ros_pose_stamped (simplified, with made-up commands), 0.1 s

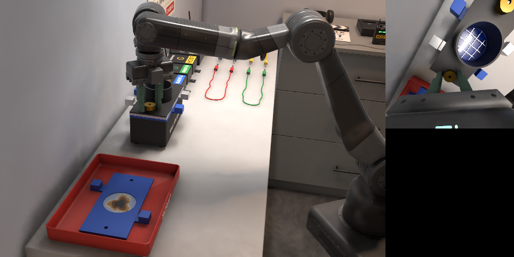R 336 567 967, 0 0 -100, 16 -99 0, 37. Base. Camera -682 848 1483, 81 -32 -48, -35 -94 5
pose: {position: {x: 0.3359, y: 0.5668, z: 0.9670}, orientation: {x: 0.997, y: 0.079, z: 0.002, w: 0.000}}
gripper: {position: 0.0370}
base: {forward: 0.0000, left: 0.0000, turn_left: 0.000}

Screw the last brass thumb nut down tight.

pose: {position: {x: 0.3361, y: 0.5667, z: 0.9666}, orientation: {x: 0.997, y: 0.077, z: 0.001, w: 0.001}}
gripper: {position: 0.0000}
base: {forward: -0.0002, left: -0.0001, turn_left: 0.000}
